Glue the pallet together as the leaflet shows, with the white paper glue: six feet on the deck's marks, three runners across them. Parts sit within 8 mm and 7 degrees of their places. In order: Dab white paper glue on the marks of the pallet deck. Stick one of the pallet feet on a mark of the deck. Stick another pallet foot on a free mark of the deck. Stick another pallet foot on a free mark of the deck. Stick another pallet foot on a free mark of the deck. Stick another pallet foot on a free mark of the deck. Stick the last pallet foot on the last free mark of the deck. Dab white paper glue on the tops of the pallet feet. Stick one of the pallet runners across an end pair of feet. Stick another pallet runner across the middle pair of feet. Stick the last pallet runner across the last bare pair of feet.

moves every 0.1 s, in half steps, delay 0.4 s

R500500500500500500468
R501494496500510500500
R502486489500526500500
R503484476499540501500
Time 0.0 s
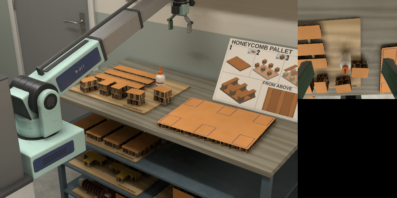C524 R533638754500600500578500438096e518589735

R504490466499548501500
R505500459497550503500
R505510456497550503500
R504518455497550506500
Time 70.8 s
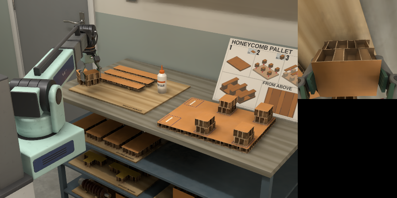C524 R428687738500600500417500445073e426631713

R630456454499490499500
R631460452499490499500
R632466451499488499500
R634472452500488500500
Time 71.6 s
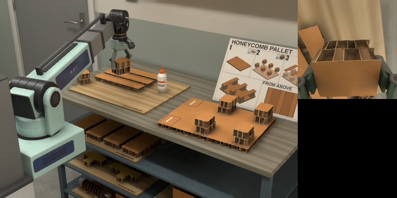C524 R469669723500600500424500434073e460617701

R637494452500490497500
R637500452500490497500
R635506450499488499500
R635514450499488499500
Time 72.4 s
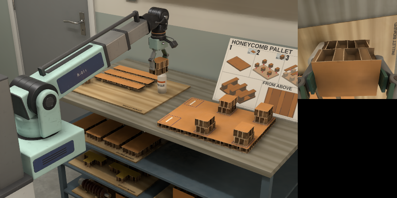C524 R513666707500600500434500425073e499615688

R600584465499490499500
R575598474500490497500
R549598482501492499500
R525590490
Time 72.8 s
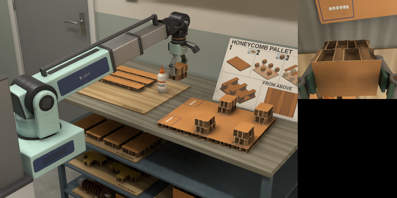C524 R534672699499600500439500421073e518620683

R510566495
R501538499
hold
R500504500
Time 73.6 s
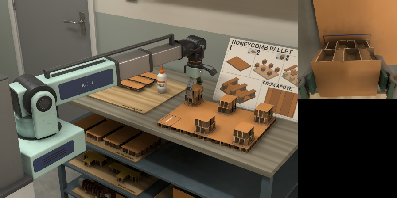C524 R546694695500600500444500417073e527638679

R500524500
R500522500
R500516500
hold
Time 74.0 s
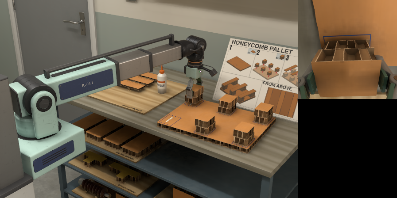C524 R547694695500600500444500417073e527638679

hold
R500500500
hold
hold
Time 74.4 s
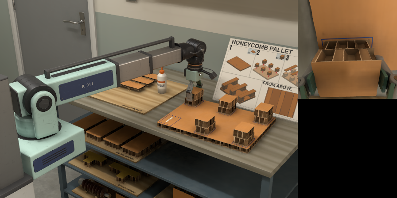C524 R547697695500600500444500417074e527641679

hold
R500500500500500500522
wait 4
R500482500
R500456500
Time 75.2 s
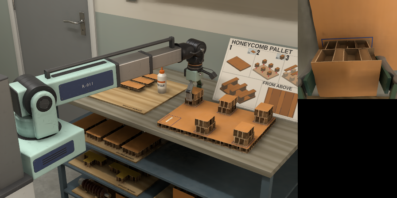C524 R547697695500600500444500417095e527641679

R496420502500496500500
R490394505500490500500
R471380517500484500500
R446382529500480500500
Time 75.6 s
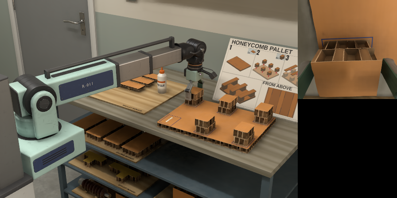C524 R547696695500600500444500417096e527639679

R417400543499476501500
R396420554499474501500
R384442561499474501500
R377456566500474500500
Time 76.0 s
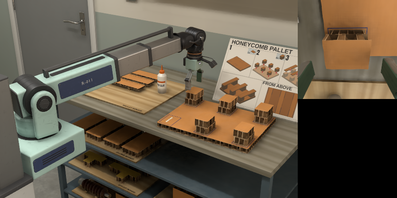C524 R544680696500600501448501414096e523624681

R373470568500474500500
R368478569500474500500
R368488569500474500500
R368494569500474500500
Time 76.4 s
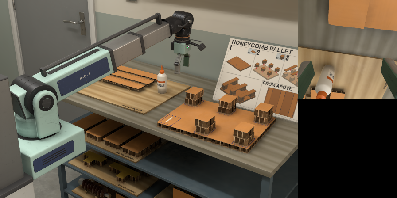C524 R528667705500600500461500408096e508614689

R368500569501474501500
R368502569501474501500
R368506569501474501500
R368510569500476500500
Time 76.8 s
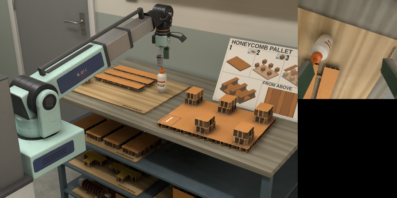C524 R507663716501600500475500403096e489612698

R368514569499476501500
R368516569499474501500
R368518569500474503500
R368522569501474501500
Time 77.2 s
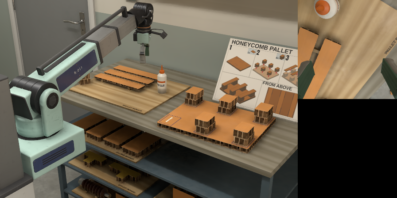C524 R486664727501600500489500401096e471612708

R370524568501474501500
R370526568501474501500
R370530568501474501500
R371534566501474501500
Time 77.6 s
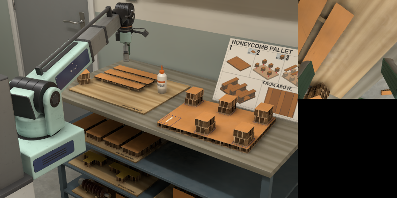C524 R465666739500600499503499400096e453615718

R373538568500474500500
R374540566500474500500
R377546566500476500500
R381552562501476501500
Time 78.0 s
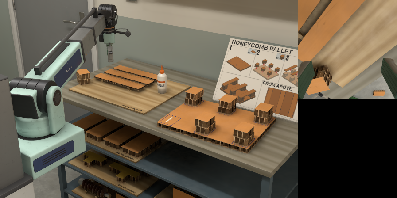C524 R444671750500600500518500402096e435619728

R400556552500478503500
R421558542500480503500
R450546525
R474526514501492501500
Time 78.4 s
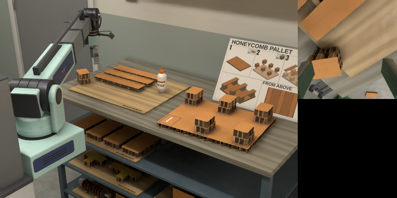C524 R423678761501600500532499405096e418625738

R490510505
hold
R500500500500500500500
R500500500
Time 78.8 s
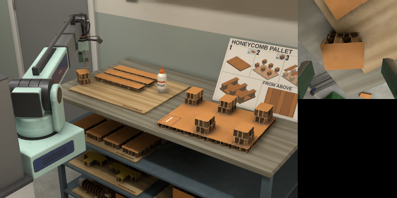C524 R411686768500600500541500409096e409632743

R500508500
R500526500
R500544500
R500558500
R500560500
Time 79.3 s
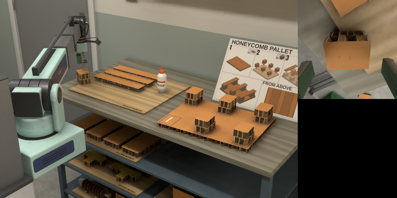C524 R411687768500600500542500409096e409632743

R500554500
R500540500
R500524500
hold
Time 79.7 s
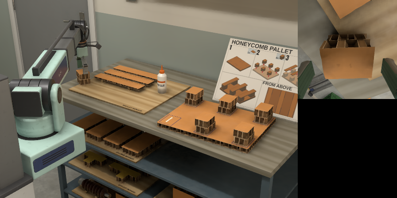C524 R410695768500600500542500409096e409639743

hold
hold
R500500500500500500476
hold
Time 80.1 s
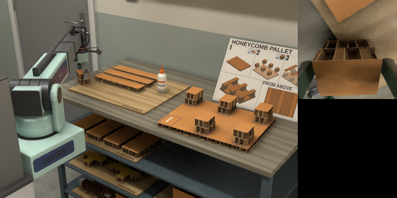C524 R410700768500600500542500409096e409643743

hold
hold
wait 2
R500492500500502500500
R501468499500504500497
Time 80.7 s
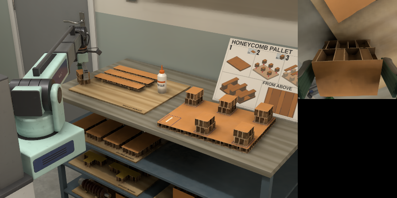C524 R410700768500600500542500409075e409643743

R508438491500508500500
R523410475500514500500
R541398456500518500500
R561400437500522500500
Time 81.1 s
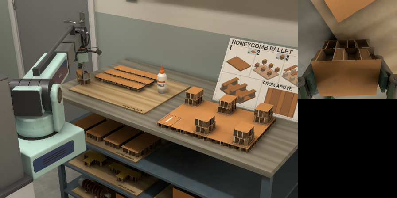C524 R410699768500600500541500409074e409642743

R576412420500524500500
R587430406500524500500
R593444398500526500500
R596456395500526500500
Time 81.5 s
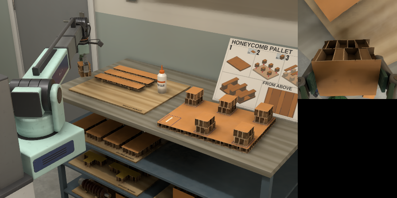C524 R416684762500600500533500406073e414629737

R599464395499526499500
R600472394499524499500
R602480392499524499500
R602486390499524499500
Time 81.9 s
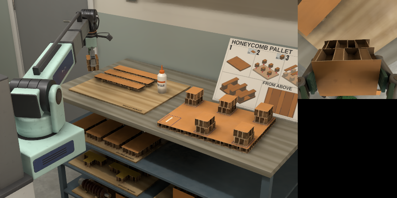C524 R430673747500600501519501402073e426620722

R603490391500524500500
R602494390500524500500
R603498391500524500500
R603502391499526499500
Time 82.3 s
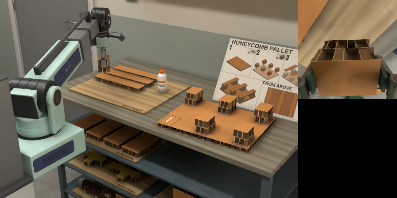C524 R447669729500600500505500400073e439618706

R603504391499526499500
R603508391499526499500
R602512390499524499500
R603516391499524499500
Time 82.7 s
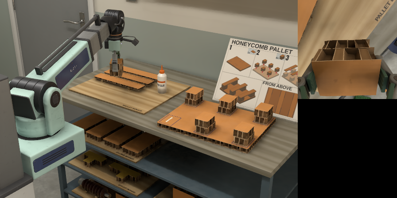C524 R463668711499600501492501400073e452617689

R602520392499524499500
R602524392499526499500
R600528394499526499500
R599534393499524499500
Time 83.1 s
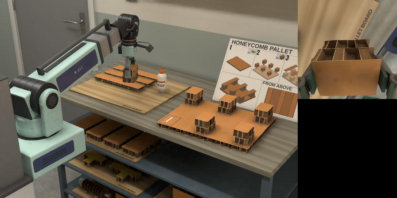C524 R480670693499600500478500403073e465619674

R599540395499524499500
R598546397499524499500
R594554401499524499500
R585564410499524499500
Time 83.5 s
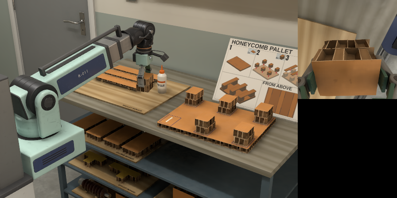C524 R496674676500600500464500407073e478623659

R570570423499522499500
R550570446500518500500
R531560466500514500500
R515540484
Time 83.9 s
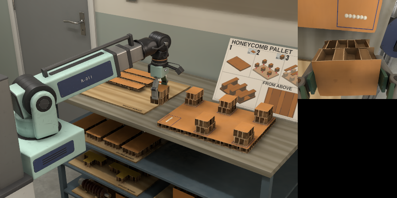C524 R511683660500600500452500412073e491629646

hold
hold
hold
hold
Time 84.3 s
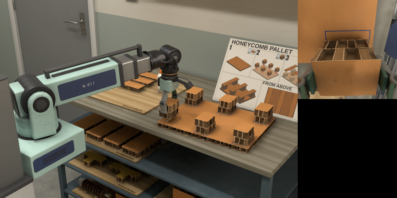C524 R518693652499600500444500417073e496638640

R500508500
R501518501
R501524501
R501522501
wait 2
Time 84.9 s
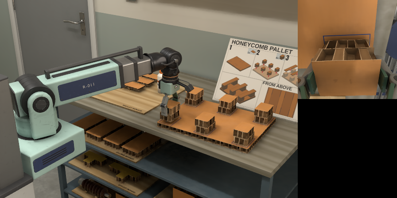C524 R518694652500600500444500417073e496639640

hold
R500504500500500500518
hold
hold
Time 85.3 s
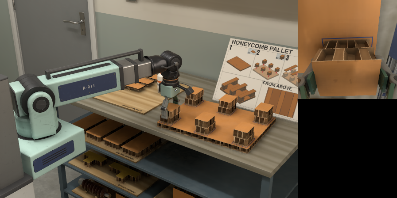C524 R518697652500600500444500417074e497641640

hold
hold
hold
R500486500
R500464500501502501500
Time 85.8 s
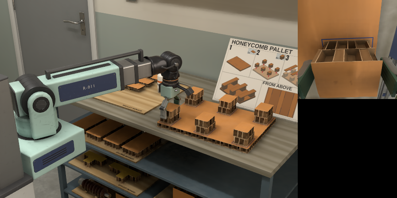C524 R518698652500600500444500417092e497642640

R499436504506506508500
R499416510513514518500
R501406523519520526500
R503404538525522531500
R505410554527524533500
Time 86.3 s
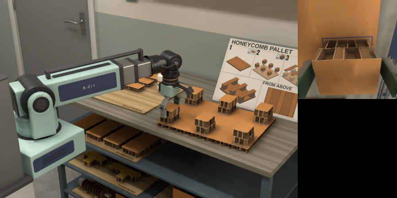C524 R518695652499600500444500417092e497638640

R504420569530524533500
R505434583530524533500
R505450595531524531500
R504466602532524530500
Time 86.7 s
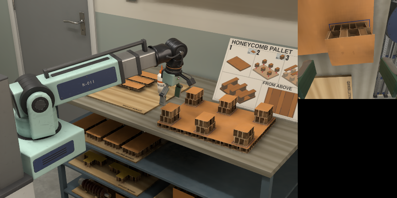C524 R518680656487598512435500424092e505626638

R502480608534524528500
R500494609535524527500
R497506609535526527500
R496520608536526525500
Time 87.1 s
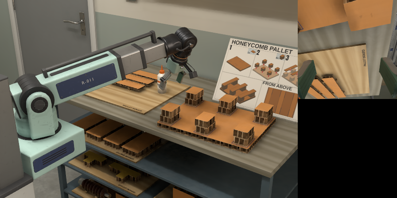C524 R519670670473591530426500433092e513622642

R493528605536526523500
R491538601538526521500
R490544597539526520500
R488552592540526518500
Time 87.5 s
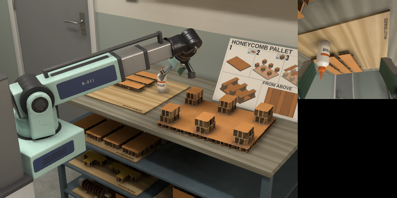C524 R519669687466579551417500444092e517628647

R485558590539526517500
R484560583539524514500
R483560574537522513500
R487550556530518509500
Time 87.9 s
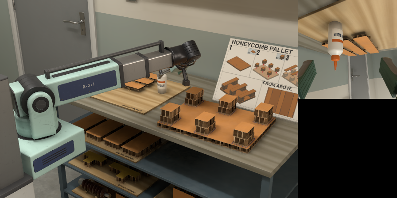C524 R518674703466562570410500456092e515642652

R491534533519512506500
hold
hold
hold
